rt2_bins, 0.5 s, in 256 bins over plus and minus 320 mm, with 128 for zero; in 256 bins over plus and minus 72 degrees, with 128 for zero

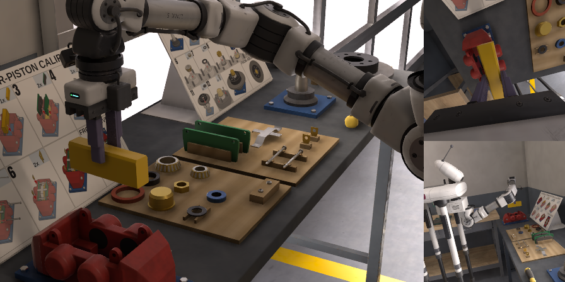R 653 340 1098, -1 0 -100, 3 -100 0, 27. Base. Camera -45 1046 1536, 53 -75 -40, -82 -58 0

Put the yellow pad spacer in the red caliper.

0 125 139 107 128 127 134 255 128 128 128
